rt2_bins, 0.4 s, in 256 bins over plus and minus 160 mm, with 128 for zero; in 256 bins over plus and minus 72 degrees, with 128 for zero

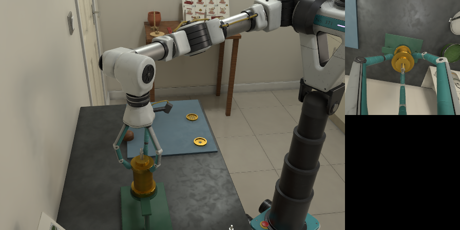R 716 -109 205, 0 0 -100, 74 67 0, 62, tips 0 -37 198, 34 19 199, -32 19 199. Base. Camera 1084 532 831, -51 -68 -53, -80 60 0

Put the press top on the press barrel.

0 128 128 128 128 128 168 156 128 126 128 131 130 128 125 130 128 128 128 128
